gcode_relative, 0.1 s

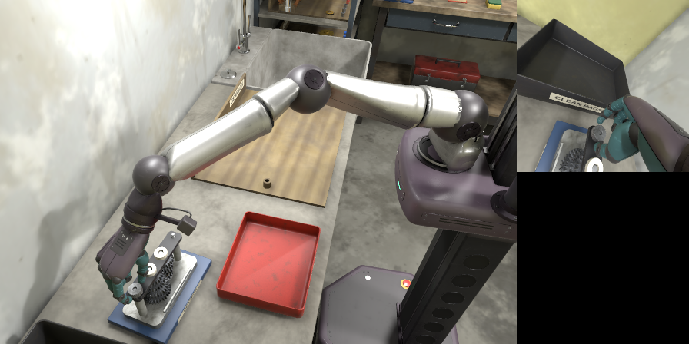R 669 439 991, 0 0 -100, 42 91 0, 18, tips 8 24 125, 22 69 126, 7 45 70, -10 42 62, -22 41 56. Base. Camera 357 810 1697, 13 -72 -68, -98 -20 1

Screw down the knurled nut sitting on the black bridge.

G91 G1 X0.0 Y0.0 Z0.0 A0.0 B0.0 C0.0 S6.3
M100 (thumb) -0.5 2.7 -0.4
M100 (index) 0.4 -2.7 -0.4
